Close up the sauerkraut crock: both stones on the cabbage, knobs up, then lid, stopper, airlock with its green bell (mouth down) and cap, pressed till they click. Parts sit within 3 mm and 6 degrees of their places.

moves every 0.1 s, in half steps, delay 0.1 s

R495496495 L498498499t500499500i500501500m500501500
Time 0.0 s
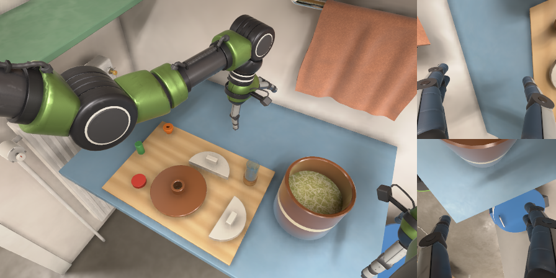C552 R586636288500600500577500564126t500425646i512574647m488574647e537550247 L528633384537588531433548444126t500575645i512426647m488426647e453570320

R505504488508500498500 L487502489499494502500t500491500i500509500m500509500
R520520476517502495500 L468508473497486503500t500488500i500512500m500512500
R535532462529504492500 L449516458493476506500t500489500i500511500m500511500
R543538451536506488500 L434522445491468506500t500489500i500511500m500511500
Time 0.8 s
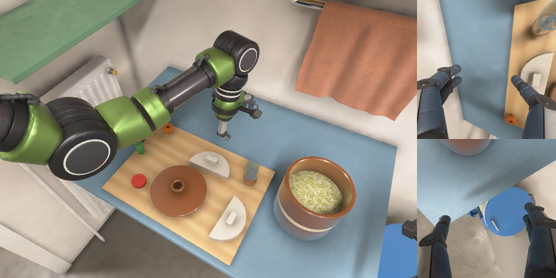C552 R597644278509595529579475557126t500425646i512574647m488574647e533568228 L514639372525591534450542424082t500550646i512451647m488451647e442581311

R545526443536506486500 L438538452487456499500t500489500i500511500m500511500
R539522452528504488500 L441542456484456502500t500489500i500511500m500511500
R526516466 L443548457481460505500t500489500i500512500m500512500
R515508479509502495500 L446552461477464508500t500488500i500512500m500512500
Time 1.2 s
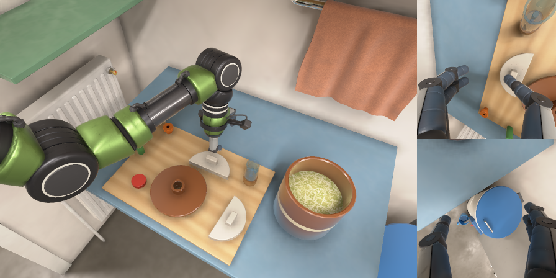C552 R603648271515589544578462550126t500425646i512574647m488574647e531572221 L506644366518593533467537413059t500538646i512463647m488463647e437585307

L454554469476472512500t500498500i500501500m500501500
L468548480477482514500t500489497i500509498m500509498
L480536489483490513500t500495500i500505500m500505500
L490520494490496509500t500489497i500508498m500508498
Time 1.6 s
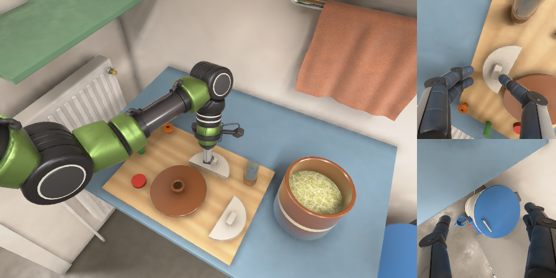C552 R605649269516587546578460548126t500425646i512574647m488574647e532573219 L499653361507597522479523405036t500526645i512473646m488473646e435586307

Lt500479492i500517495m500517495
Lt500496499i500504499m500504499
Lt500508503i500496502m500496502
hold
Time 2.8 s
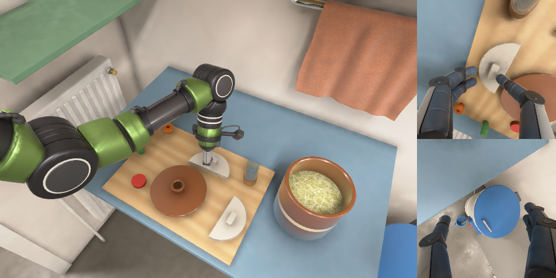C552 R605649269516587546578460548126t500425646i512574647m488574647e531573219 L499655360504598521479521404033t500526645i512476646m488476646e436585308

R496496499
hold
hold
hold
L497516490
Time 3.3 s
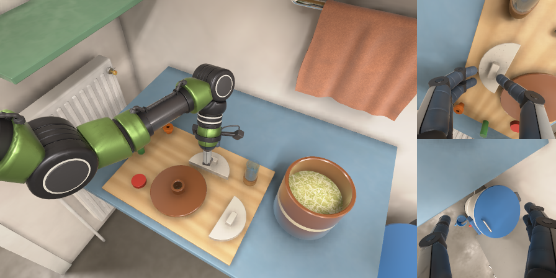C552 R604648269516587546578460548126t500425646i512574647m488574647e531573219 L499654360504598521479521404033t500526645i512476646m488476646e436585308

L498534484500498500500
L498546484
L497542490
L497530495499498498500
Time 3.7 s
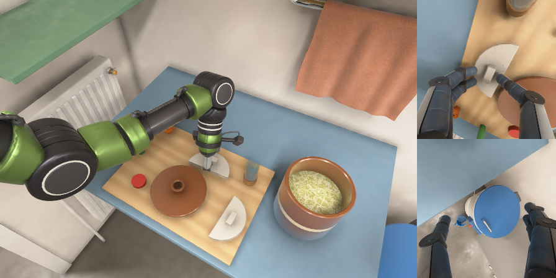C552 R604648269516587546578460548126t500425646i512574647m488574647e531573219 L499660358504598520480521404033t500526645i512476646m488476646e436585307

hold
L498510499
hold
Lt500503502
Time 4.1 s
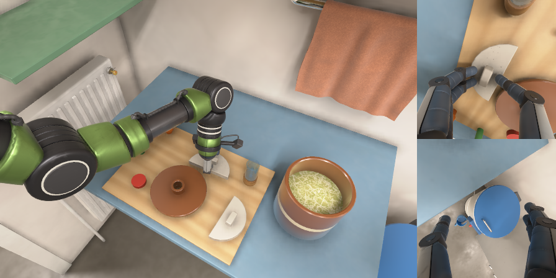C552 R604648269516587546578460548126t500425646i512574647m488574647e531573219 L499661358504598520480520404031t500523644i512476646m488476646e436585308

Lt500504502
L499506502
L498500501t500505502
L498492501t500499502i500504500m500504500
Lt500497501i500505500m500505500
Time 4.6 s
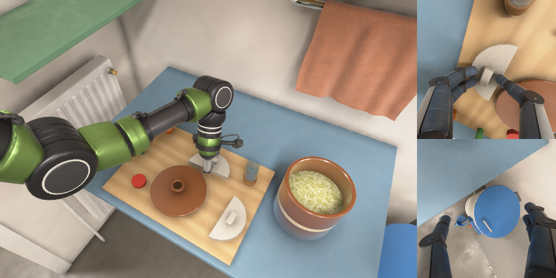C552 R604648269516587546578460548126t500425646i512574647m488574647e531573219 L499661358504598520480520404032t500524645i512476646m488476646e436585308

L498496501t500495500i500505500m500505500
Lt500494499i500505500m500505500
Lt500494500i500505500m500505500
Lt500495500i500505500m500505500
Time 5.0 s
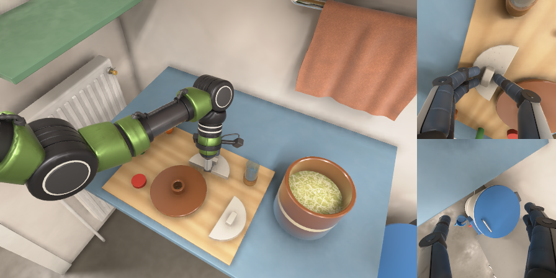C552 R605648270516587546578460548126t500425646i512574647m488574647e531573219 L499661358505598520481521404020t500519645i512482647m488481647e436585307

Lt500495500i500505500m500500499
Lt500500499i500505500m500500499
Li500505500
Lt500501500i500505500
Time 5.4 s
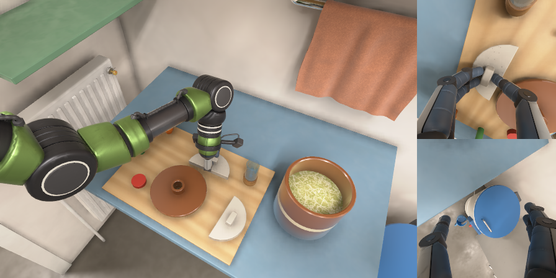C552 R604648269516587546578460548126t500425646i512574647m488574647e531573219 L499661358505598520481521404016t500516646i512487647m488481647e436585307

Lt500487495i500508496m500509497
Lt500474488i500516492m500518493
Lt500471484i500520489m500522491
Li500522489m500522491
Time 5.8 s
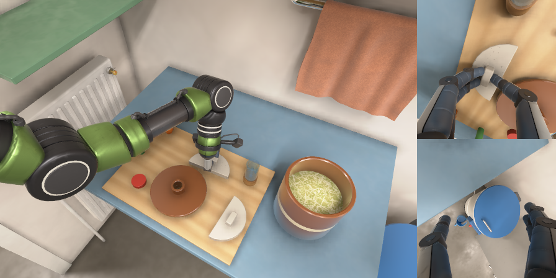C552 R604648269516587546578460548126t500425646i512574647m488574647e531573219 L499661358505598520481521404011t500514644i512488646m488483646e436585307

Lt500473485i500523488
Lm500522490
Lt500472484i500524487m500523490
hold
L498494499i500525486m500524489
Lt500471483
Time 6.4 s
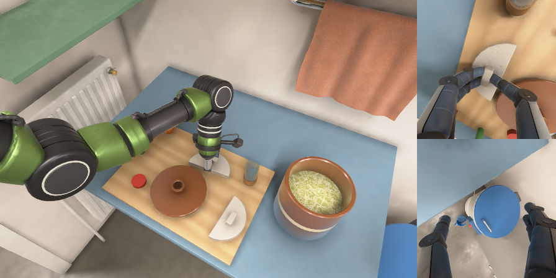C552 R604648269516587546578460548126t500425646i512574647m488574647e531573219 L499661358505598520481521404010t500513644i512488646m488483646e436585307

hold
hold
L504468499500492500500
L510438499502482499500
L528402495503464497500
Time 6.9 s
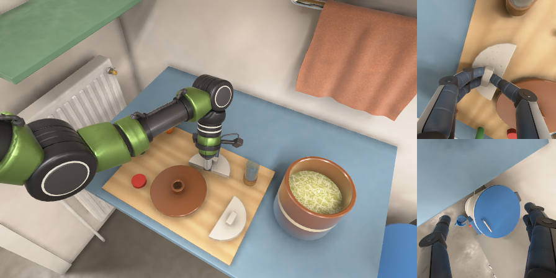C552 R604648269516587546578460548126t500425646i512574647m488574647e531573219 L499659358504598520482521404010t500513644i512489646m488483646e436586307

L543382489505450495500
L560374478503438497500
L574376468500432500500
L590386457499426502500
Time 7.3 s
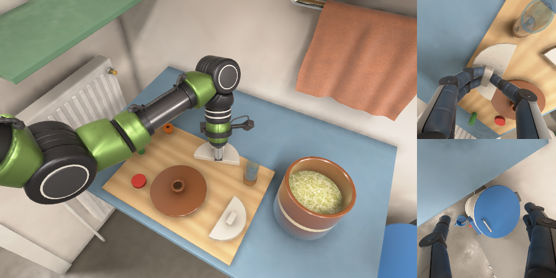C552 R604648269516587546578460548126t500425646i512574647m488574647e531573219 L506641357500597523508523403010t500513644i512489646m488483646e438585306

L600396449499422502500
L608412438498418501500
L611424429500416500500
L616438422500416500500
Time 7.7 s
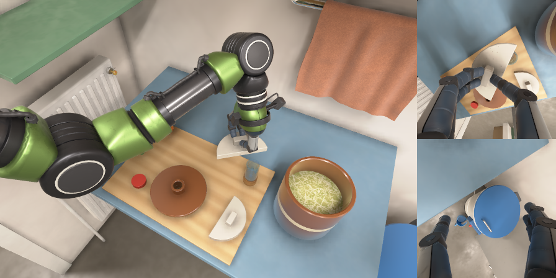C552 R605648270516587546578460548126t500425646i512574647m488574647e531573219 L519628350490597521542523412010t500513644i512489646m488483646e446581307

L617448417502418499500
L618460415501422498500
L618472413501426498500
L608484417501436498500i500526486
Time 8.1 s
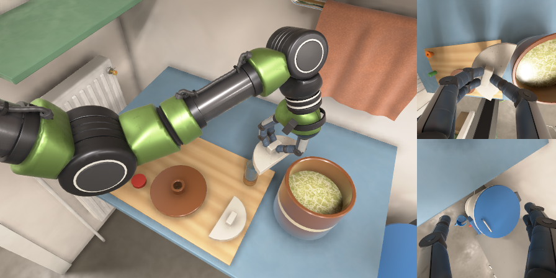C552 R604648269516587546578460548126t500425646i512574647m488574647e531573219 L540619337480597515579525443010t500513644i512489646m488484646e460573303

L596494425501448498500
L575502439501464498500
L554506455499476498500
L530506473
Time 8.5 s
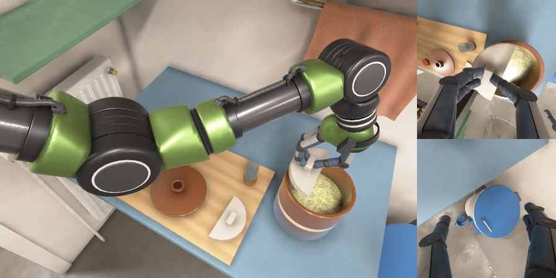C552 R605648269516587546578460548126t500425646i512574647m488574647e531573219 L555618325477597509591525467010t500513644i512489646m488484646e470566299

L513502486
hold
hold
hold
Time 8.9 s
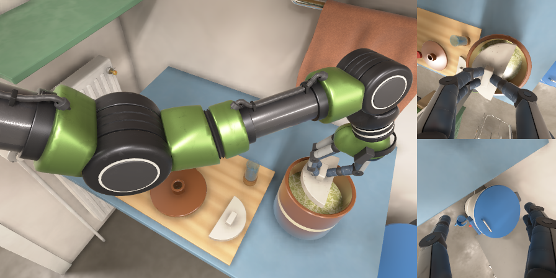C552 R605648269516587546578460548126t500425646i512574647m488574647e531573219 L558619323477597508592524471010t500513644i512489646m488484646e471565299

hold
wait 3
L494498502
hold
hold
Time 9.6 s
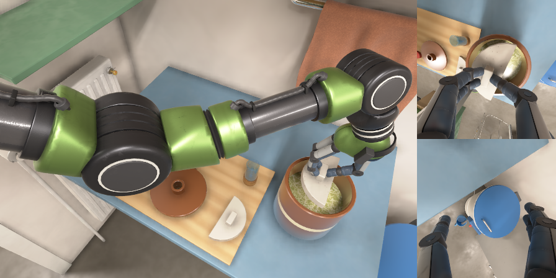C552 R605648269516587546578460548126t500425646i512574647m488574647e531573219 L558619323477597508592524471010t500513644i512489646m488484646e471565299

Lt500472484i500527485m500524489
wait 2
L485510504
L475524509500498500500
L472540512
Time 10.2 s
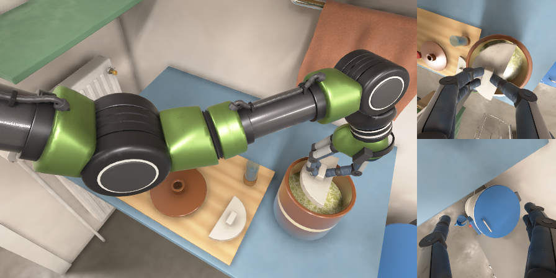C552 R605648269516587546578460548126t500425646i512574647m488574647e531573219 L557620323477597508592524471010t500513644i512489646m488484646e471565299

L478548510
L481556507498500501500
L486558504
L490554503
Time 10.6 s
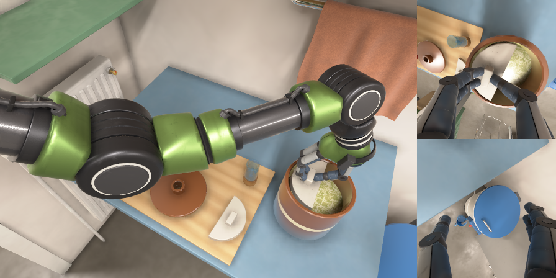C552 R604648269516587546578460548126t500425646i512574647m488574647e531573219 L554628325477597508593524471010t500513644i512489646m488484646e468568299

L494548500
L496532501
hold
hold
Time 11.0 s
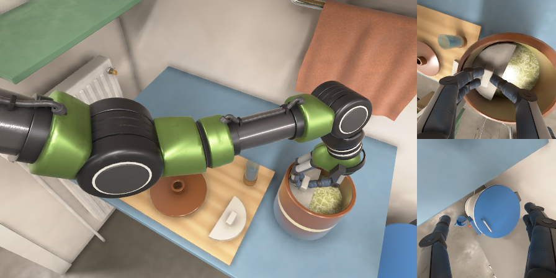C552 R605648269516587546578460548126t500425646i512574647m488574647e531573219 L554636325477597507593524471010t500513644i512489646m488484646e468568300

hold
L496496499
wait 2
Lt500478489i500521489m500518492
Lt500492497i500508497m500507498
L498498499t500501500i500499500m500499500
Lt500502500i500498500m500498500
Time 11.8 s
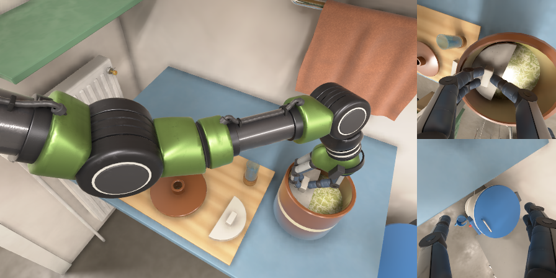C552 R605648269516587546578460548126t500425646i512574647m488574647e531573219 L554636325477597507593524471012t500515645i512488646m488483646e468568299

Lt500503500i500497500m500497500
hold
hold
L496498501
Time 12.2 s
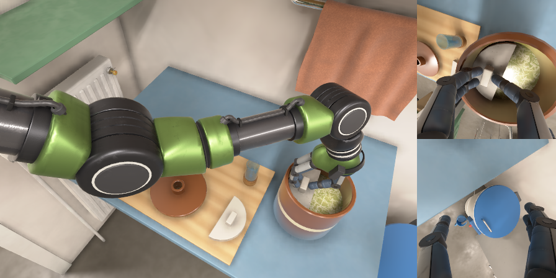C552 R605648269516587546578460548126t500425646i512574647m488574647e531573219 L554637325477597507593524471018t500518645i512485647m488480646e468568299

L496492501m500502500
L496468501
L491442498i500497500
L463424491499504496500t500501500i500496500
L426422480498510492500t500503500i500495500m500498500
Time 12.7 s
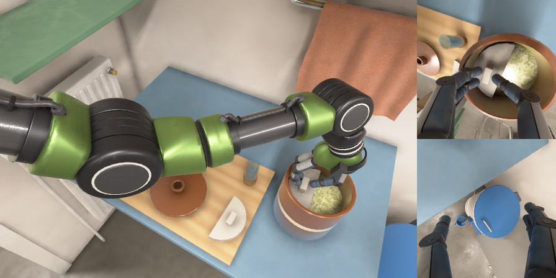C552 R605648269516587546578460548126t500425646i512574647m488574647e531573219 L554631325477597507593524471019t500518645i512483647m488482646e466569299

L389448472495516489500t500503501
L367480465494520485500t500503501
L360522465492522486500
L365554466492524484500
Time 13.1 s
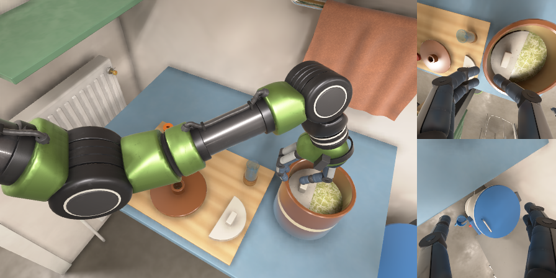C552 R605648269516587546578460548126t500425646i512574647m488574647e531573219 L541624321483598507592518465024t500521645i512480647m488480646e453580296

L376580469492524484500
L389596474492524486500
L407600477493520487500
L423594483493516489500
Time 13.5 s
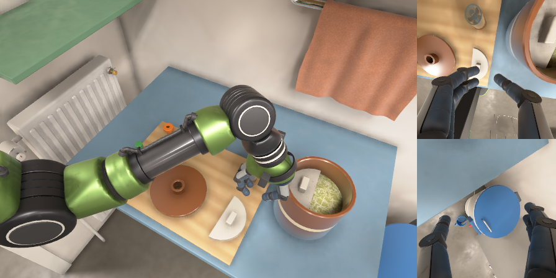C552 R604648269516587546578460548126t500425646i512574647m488574647e531573219 L520636316494600504587507451025t500522646i512479647m488480646e427592289

L443580488494512491500
L461564492
L476540494
L489520497
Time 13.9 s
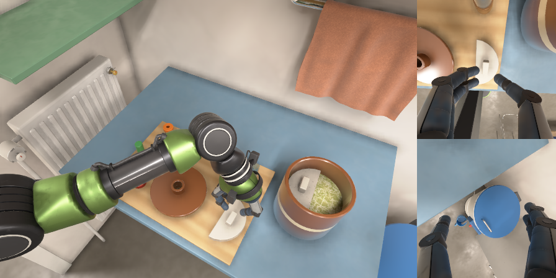C552 R604648269516587546578460548126t500425646i512574647m488574647e531573219 L512649314499600501584502445025t500522646i512479647m488480646e419594286

hold
hold
hold
hold
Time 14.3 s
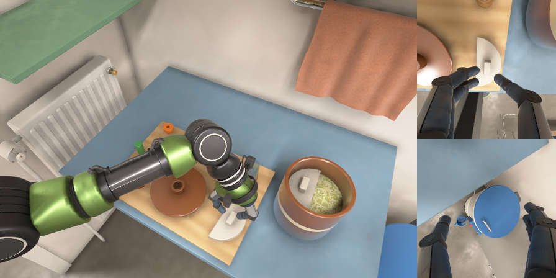C552 R604648269516587546578460548126t500425646i512574647m488574647e531573219 L511650314499600501584502445025t500522646i512479647m488480646e418594286

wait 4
L500500500
hold
hold
L498498499
hold
hold
L498514499
L498530499
L498544499
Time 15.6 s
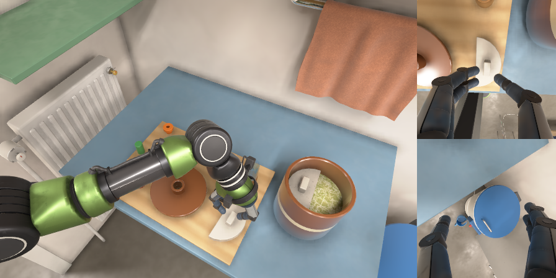C552 R604648269516587546578460548126t500425646i512574647m488574647e531573219 L511652313499600501584502445025t500522646i512479647m488480646e418594286

L496550499
L496546499
L496536499t500496500i500504500m500503500
L498524499t500495500i500505500m500504500
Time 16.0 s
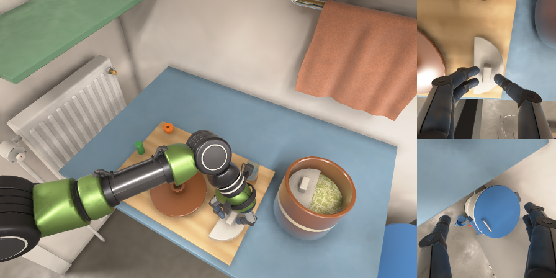C552 R604648269516587546578460548126t500425646i512574647m488574647e531573219 L511660313498600501584502445024t500521646i512480647m488480646e419594286

L498514501t500495500i500505500
Lt500495500i500505500m500504501
Lt500495500i500505500m500504501
Lt500499500i500505500m500505500
